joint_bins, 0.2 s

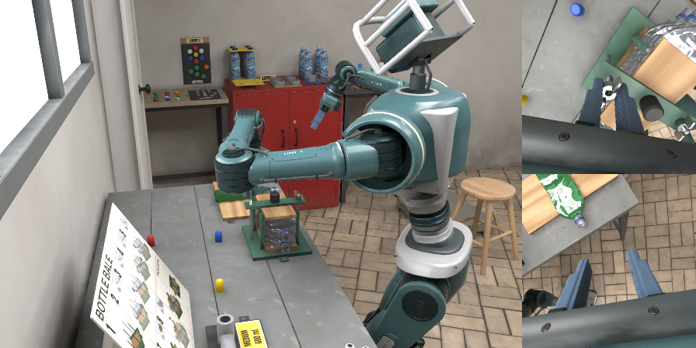R joints 42 79 -24 121 -96 83 16, 437 -343 248, 45 16 -88, 35 -94 1, 44. L joints 84 35 -82 105 -93 96 40, 439 120 165, 0 0 -100, -49 -87 0, 16. Torso joints 441. Base. Camera -228 1258 728, 45 -82 -36, -88 -48 -2

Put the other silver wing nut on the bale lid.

128 128 128 128 128 128 128 102 127 128 127 128 127 127 128 1 128 128 128 128
